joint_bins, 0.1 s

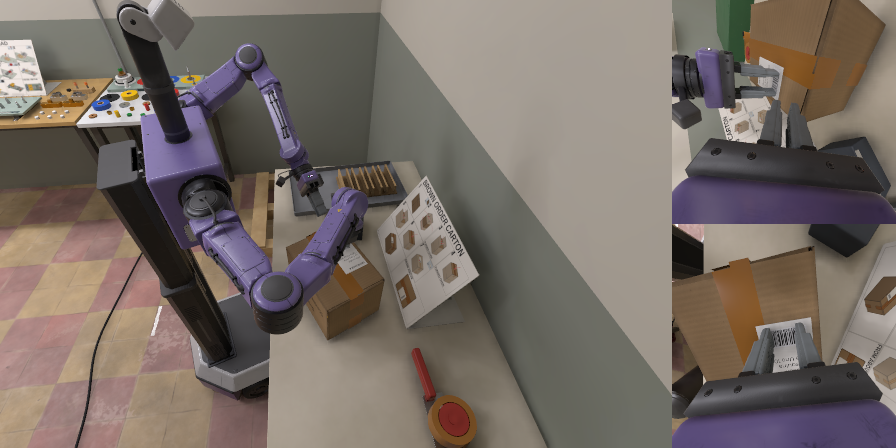R joints 94 82 80 126 68 93 -80, 394 -273 190, -2 20 -98, 99 11 1, 32. L joints 120 12 53 117 -17 6 34, 380 -155 235, 9 -82 -57, -6 57 -82, 12. Torso joints 808. Base. Camera 102 -857 961, 30 63 -72, 91 -42 1

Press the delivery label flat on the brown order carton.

132 131 130 129 129 134 124 88 131 130 128 131 129 128 128 136 128 128 128 128
